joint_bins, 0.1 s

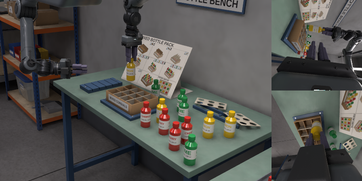R joints 79 -11 -112 72 -68 -4 85, 399 106 223, 0 -1 -100, 100 0 0, 25. L joints -6 49 -96 80 81 31 -36, 200 236 170, 82 -57 0, 0 0 100, 14. Torso joints 671. Base. Camera -601 -1205 704, 58 73 -37, 79 -61 3

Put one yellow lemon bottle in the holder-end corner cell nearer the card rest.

127 128 128 127 129 128 128 41 128 128 128 128 128 128 128 37 128 128 128 128
